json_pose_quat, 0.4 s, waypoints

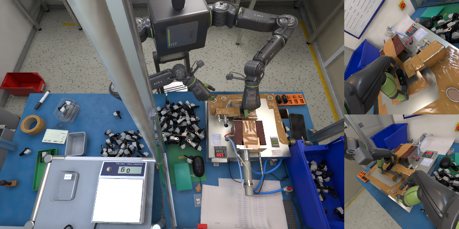R 407 90 157, -17 74 -65, 99 10 -14, 6, tips 15 32 125, 15 61 125, 6 44 74, -10 41 66, -22 39 60. L 527 210 126, 3 10 -99, -96 28 -1, 33, tips 15 -13 111, 15 -79 110, 6 -44 64, -10 -42 58, -22 -41 52. Base. Camera 858 -215 1014, -41 7 -91, 24 97 -3
{"right": {"position": [0.407, 0.090, 0.157], "rotation": [0.349, -0.631, -0.654, -0.230], "gripper": 0.006, "thumb": [0.015, 0.032, 0.125], "index": [0.015, 0.061, 0.125], "middle": [0.006, 0.044, 0.074], "ring": [-0.010, 0.041, 0.066], "little": [-0.022, 0.039, 0.060]}, "left": {"position": [0.527, 0.210, 0.126], "rotation": [0.042, -0.599, 0.799, 0.028], "gripper": 0.033, "thumb": [0.015, -0.013, 0.111], "index": [0.015, -0.079, 0.110], "middle": [0.006, -0.044, 0.064], "ring": [-0.010, -0.042, 0.058], "little": [-0.022, -0.041, 0.052]}, "base": [0.000, 0.000, 0.000]}

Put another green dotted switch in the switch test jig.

{"right": {"rotation": [0.349, -0.632, -0.653, -0.228], "index": [0.015, 0.062, 0.125], "ring": [-0.010, 0.041, 0.065], "little": [-0.021, 0.039, 0.060]}, "left": {"position": [0.527, 0.211, 0.124], "rotation": [0.042, -0.599, 0.799, 0.029], "gripper": 0.032, "thumb": [0.014, -0.013, 0.111], "index": [0.015, -0.078, 0.110], "ring": [-0.010, -0.041, 0.058], "little": [-0.021, -0.041, 0.052]}, "base": [0.000, -0.001, 0.000]}
